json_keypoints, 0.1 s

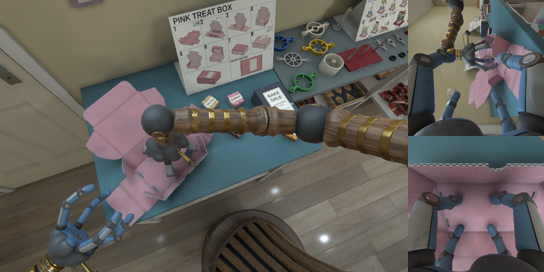R 624 -33 20, 0 0 -100, 66 75 0, 92, tips 0 -55 179, 56 0 178, -1 57 178, -59 0 178. L 602 211 123, 8 -100 0, -70 -5 -71, 133, tips 0 77 179, 76 0 179, 0 -76 179, -76 0 179. Base. Camera 388 53 763, 26 -28 -93, -71 -71 2
{"right": {"points": [623.8, -33.2, 140.5, 587.4, -75.3, 20.4, 661.0, 8.9, 20.6], "thumb": [0.0, -54.8, 178.6], "index": [56.2, 0.2, 178.1], "middle": [-0.6, 56.6, 178.3], "ring": [-58.6, 0.1, 178.4]}, "left": {"points": [592.8, 330.4, 123.2, 548.3, 206.7, 68.8, 655.8, 214.8, 177.3], "thumb": [0.0, 76.7, 178.8], "index": [75.6, -0.1, 179.0], "middle": [-0.1, -75.8, 178.8], "ring": [-75.7, -0.2, 178.8]}, "base": [0.0, 0.0, 0.000]}

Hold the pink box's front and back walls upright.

{"right": {"points": [622.2, -33.4, 126.8, 586.4, -74.7, 6.8, 658.2, 7.8, 6.8], "thumb": [0.0, -54.3, 178.9], "index": [54.2, 0.4, 178.7], "middle": [0.0, 54.3, 178.5], "ring": [-56.2, 0.2, 179.0]}, "left": {"points": [593.6, 330.0, 122.0, 538.0, 205.5, 56.6, 667.2, 215.2, 187.6], "thumb": [0.0, 93.8, 178.8], "index": [93.6, 0.0, 179.0], "middle": [-0.1, -93.8, 178.8], "ring": [-93.7, -0.2, 178.8]}}
